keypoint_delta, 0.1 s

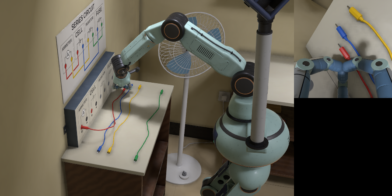R -105 1084 1812, 1 82 57, -2 57 -82, 0, tips 0 -8 132, 7 4 131, -6 3 131. Base. Camera 1122, 1 54 84, 100 -2 0

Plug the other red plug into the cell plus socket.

R500497500500500500500500500t500502501i498499501m502499501 B500500500
